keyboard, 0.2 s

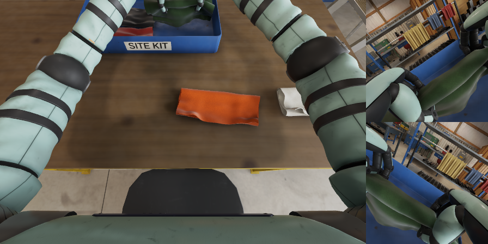R 45 318 572, -28 95 16, 0 -16 99, 0, tips 14 33 90, 16 46 91, 5 38 53. L -58 318 570, 27 95 18, 2 18 -98, 3, tips 12 -28 92, 15 -48 91, 6 -38 50. Base. Head 0 55. Camera 393, 0 93 37, 100 0 0

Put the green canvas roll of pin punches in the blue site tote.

R> f3 s5 L> f2 s5 x2
